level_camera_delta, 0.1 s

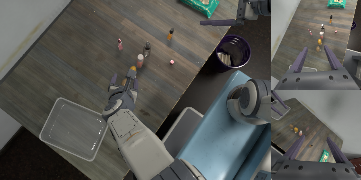R 210 623 368, -69 67 29, 9 -32 94, 80. L -31 784 190, 3 81 58, 97 12 -22, 60. Camera 1804, 0 98 19, 100 0 0

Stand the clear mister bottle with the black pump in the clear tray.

R500500500500500500500 L526541557493511499500
